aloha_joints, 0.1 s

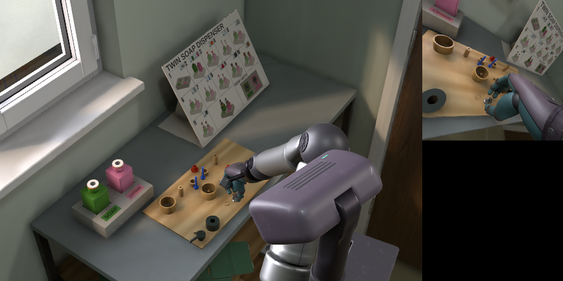R joints 90 36 34 111 -3 6 -29, 344 -407 39, 0 0 -100, 82 -57 0, 22, tips 15 29 124, 23 65 125, 6 65 125, -10 40 66, -21 39 60. Torso joints 607. Base. Camera -155 716 1354, 34 -66 -67, -89 -45 -1
[1.579, 0.630, 0.598, 1.931, -0.056, 0.098, -0.511, 0.23, 0.015, 0.029, 0.124, 0.023, 0.065, 0.125, 0.006, 0.065, 0.125, -0.010, 0.040, 0.066, -0.021, 0.039, 0.060, 0.607, 0.000, 0.000, 0.000]

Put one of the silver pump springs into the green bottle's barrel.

[1.570, 0.646, 0.587, 1.931, -0.061, 0.080, -0.513, 0.22, 0.015, 0.028, 0.124, 0.023, 0.065, 0.126, 0.006, 0.065, 0.125, -0.010, 0.041, 0.066, -0.021, 0.039, 0.059, 0.607, 0.000, 0.000, 0.000]
